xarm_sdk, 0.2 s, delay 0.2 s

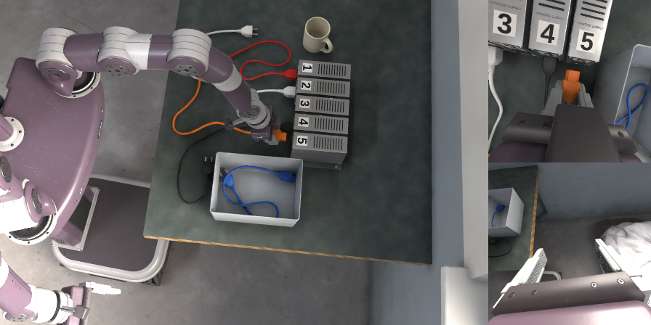R 296 -366 306, 68 7 -73, 17 -98 7, 94. L 584 225 90, 36 2 -93, 9 -100 1, 29. Base. Camera 608 -397 1675, -6 31 -95, 98 19 0
right.set_servo_cartesian([296.0, -366.5, 306.0, 174.8, -42.7, 13.5])
right.set_gripper_position(850)
left.set_servo_cartesian([584.0, 224.9, 90.4, 179.3, -20.9, 5.5])
left.set_gripper_position(262)
base.move(0.0, 0.0, 0.0)

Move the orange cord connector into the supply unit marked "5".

right.set_servo_cartesian([295.7, -366.3, 306.2, 174.8, -42.7, 13.5])
left.set_servo_cartesian([589.4, 213.5, 50.1, 179.0, -20.9, 5.5])
left.set_gripper_position(0)
